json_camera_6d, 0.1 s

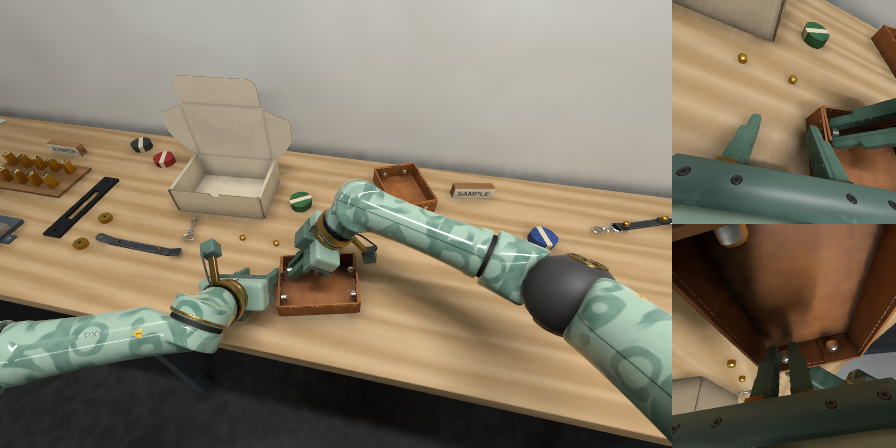R -81 89 616, -57 57 60, 5 74 -67, 12. L -150 100 618, 17 -15 97, 99 -1 -17, 54. Base. Head 0 48. Camera 1330, 0 -67 -74
{"right": {"position": [-0.081, 0.089, 0.616], "rotation": [0.823, 0.349, 0.448, 0.047, 0.745, -0.666], "gripper": 0.012}, "left": {"position": [-0.150, 0.100, 0.618], "rotation": [-0.034, -0.989, -0.146, 0.985, -0.008, -0.171], "gripper": 0.054}, "base": [0.000, 0.000, 0.000], "head": [-0.001, 0.838]}

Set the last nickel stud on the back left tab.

{"right": {"position": [-0.086, 0.091, 0.619], "rotation": [0.823, 0.349, 0.448, 0.046, 0.745, -0.665], "gripper": 0.000}, "left": {"position": [-0.150, 0.100, 0.618], "rotation": [-0.034, -0.989, -0.146, 0.985, -0.008, -0.171], "gripper": 0.054}, "base": [0.000, 0.000, 0.000], "head": [-0.001, 0.837]}
